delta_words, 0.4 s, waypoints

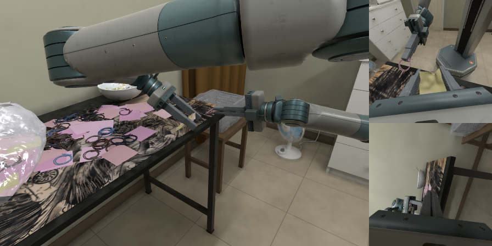R 114 343 768, -80 19 57, 16 98 -11, 2. L 27 355 704, 76 61 -19, -24 0 -97, 60. Camera 1136, -1 46 89, 100 2 0

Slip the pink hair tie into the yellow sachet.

R left 31 up 31 near 75 ccw 21 close 2 L right 0 tipaway 0
